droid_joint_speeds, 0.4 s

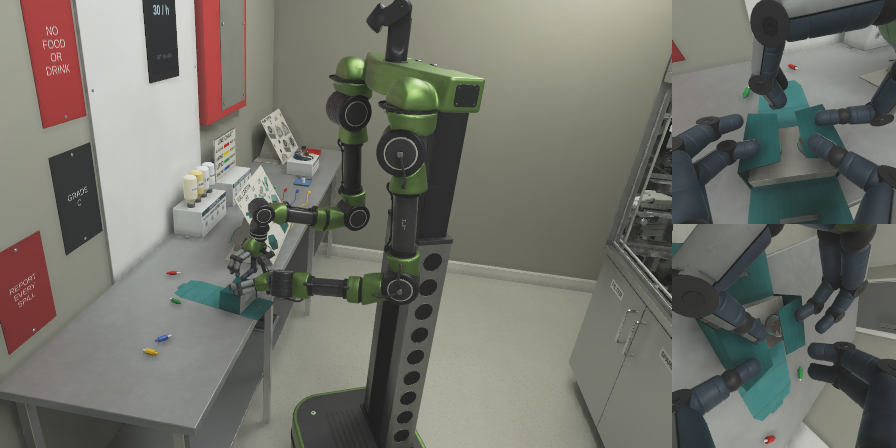R joints -8 -13 117 -1 -99 -36, 451 -119 939, 53 44 -73, 49 54 68, 44, tips 0 -31 129, 12 31 130, -12 30 130. L joints -27 -13 97 64 -58 18, 445 -93 926, 70 -59 -42, -69 -70 -17, 54, tips 0 32 129, 12 -49 138, -12 -30 130. Torso joints 735. Base. Camera 578 1271 1780, -28 -87 -41, -96 28 7

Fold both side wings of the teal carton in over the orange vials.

[0.00, 0.00, 0.00, 0.00, 0.00, 0.00, 0.59, 0.000, -0.003, 0.001, 0.000, 0.000, 0.000, 0.000, 0.000, 0.000, 0.00, 0.00, 0.00, 0.00, 0.00, 0.00, 0.53, 0.000, 0.000, 0.000, 0.000, -0.016, 0.003, 0.000, 0.000, 0.000, 0.000, 0.000, 0.000, 0.000]
